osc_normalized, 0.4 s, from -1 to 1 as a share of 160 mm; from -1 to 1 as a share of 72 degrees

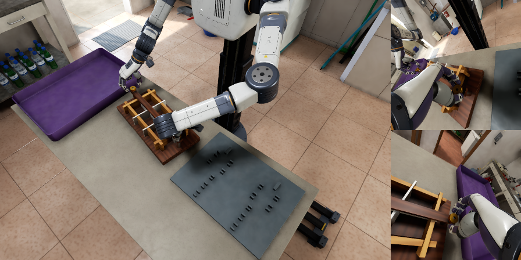R 473 -192 114, 0 0 -100, 91 -41 0, 31, tips 14 24 124, 24 70 125, 6 70 125, -10 39 63, -22 40 56. L 534 159 115, 0 -1 -100, 78 62 -1, 22, tips 15 -26 125, 24 -63 125, 6 -64 125, -10 -43 56, -22 -42 51. Base. Camera 907 588 905, -44 -40 -80, -66 75 -1

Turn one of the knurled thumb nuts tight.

[0.000, 0.000, 0.000, 0.000, 0.000, 0.118, 0.36, 0.000, 0.000, 0.000, 0.000, 0.000, 0.000, 0.000, 0.000, 0.000, 0.000, -0.004, 0.013, -0.001, 0.000, 0.010, 0.002, -0.002, 0.003, -0.003, 0.000, 0.108, 0.29, 0.000, 0.037, -0.003, 0.001, -0.040, 0.001, 0.000, -0.034, 0.001, 0.002, 0.003, 0.018, 0.003, 0.011, 0.037, 0.000, 0.000, 0.000]
